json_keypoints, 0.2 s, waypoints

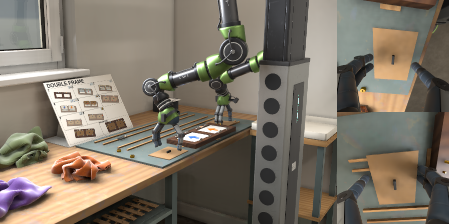R 276 -265 26, -7 -1 -100, 0 100 -1, 106, tips 0 -62 146, 12 61 147, -12 61 147. L 227 305 45, 0 0 -100, -100 -3 0, 84, tips 0 50 145, 12 -50 147, -12 -50 147. Base. Camera -673 1575 508, 57 -80 -21, -82 -58 0
{"right": {"points": [283.5, -263.7, 146.2, 275.4, -327.5, 26.9, 275.6, -201.7, 25.9], "thumb": [0.0, -61.8, 145.6], "index": [11.5, 61.5, 146.7], "middle": [-11.5, 60.8, 146.7]}, "left": {"points": [227.0, 305.4, 165.3, 174.9, 303.6, 45.4, 278.4, 306.3, 45.1], "thumb": [0.0, 50.3, 145.4], "index": [11.5, -50.2, 146.6], "middle": [-11.5, -50.5, 146.7]}, "base": [0.0, 0.0, 0.000]}

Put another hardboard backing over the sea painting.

{"right": {"points": [283.1, -263.3, 143.9, 275.0, -323.1, 24.7, 275.2, -205.3, 23.7], "thumb": [0.0, -56.8, 145.6], "index": [11.5, 56.5, 146.7], "middle": [-11.5, 55.8, 146.7]}, "left": {"points": [227.4, 305.5, 157.0, 178.8, 303.8, 37.1, 275.4, 306.3, 36.8], "thumb": [0.0, 48.3, 145.4], "index": [11.5, -48.2, 146.6], "middle": [-11.5, -48.5, 146.7]}, "base": [-0.2, 0.2, 0.000]}
